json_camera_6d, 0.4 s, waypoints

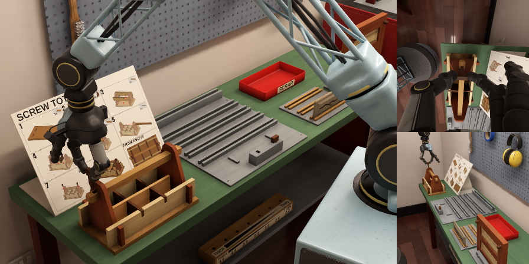R -265 89 1423, -1 84 55, -70 -40 59, 19, tips 0 -23 175, 30 100 175, 0 19 177, -30 100 175. Camera 1043, 0 -84 -54
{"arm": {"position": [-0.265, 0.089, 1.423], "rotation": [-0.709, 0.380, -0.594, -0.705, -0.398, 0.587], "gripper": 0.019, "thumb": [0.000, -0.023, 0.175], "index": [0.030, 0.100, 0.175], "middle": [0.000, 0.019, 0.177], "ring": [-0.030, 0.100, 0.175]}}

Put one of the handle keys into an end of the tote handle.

{"arm": {"position": [-0.262, 0.094, 1.430], "rotation": [-0.709, 0.380, -0.594, -0.705, -0.398, 0.587], "gripper": 0.005, "thumb": [0.000, -0.001, 0.165], "index": [0.030, 0.099, 0.175], "middle": [0.000, -0.016, 0.159], "ring": [-0.030, 0.100, 0.175]}}
